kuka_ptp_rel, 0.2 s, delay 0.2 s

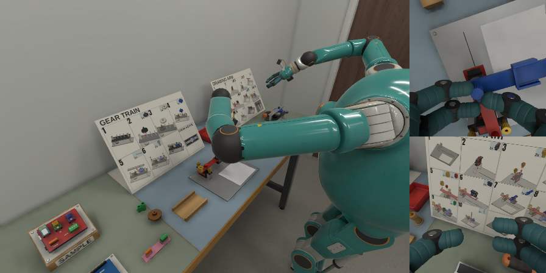R joints 91 98 -78 128 -117 38 -41, 527 -267 236, 72 27 -63, 36 -93 1, 30, tips 0 -24 129, 12 23 131, -12 23 131. L joints 74 63 -56 103 -96 93 -146, 471 236 85, -1 0 -100, -94 35 1, 3, tips 0 12 130, 12 -13 132, -12 -4 129. Torso joints 465. Base. Camera 38 826 589, 57 -65 -51, -76 -65 -2

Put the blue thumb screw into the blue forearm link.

L: PTP_REL {A1 -0.80, A2 -0.17, A3 1.03, A4 0.70, A5 -0.38, A6 0.50, A7 24.99}
L: GRIP(15.4)
L: SET_thumb({thumb_x 0.0, thumb_y 0.9, thumb_z 0.1})
L: SET_index({index_x 0.0, index_y 0.0, index_z -1.1})
L: SET_middle({middle_x 0.0, middle_y -5.4, middle_z 0.9})
